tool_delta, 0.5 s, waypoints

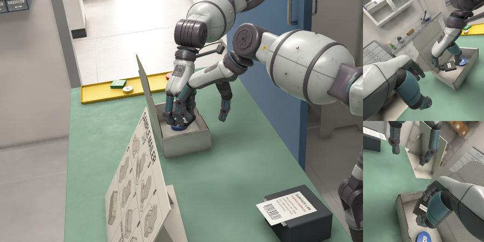R -59 722 1276, 0 100 -1, -51 -1 -86, 50, tips 21 22 153, 30 92 155, 6 92 155. L 7 639 1135, -9 100 2, 98 9 -18, 68, tips 21 -14 153, 30 -102 155, 6 -102 154. Base. Camera 1675, -5 50 86, 100 9 0

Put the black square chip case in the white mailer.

R499501568500500500485t500505499i500497499m500498499 L500499499500500500501t500500500i500500500m500500500 B500500500
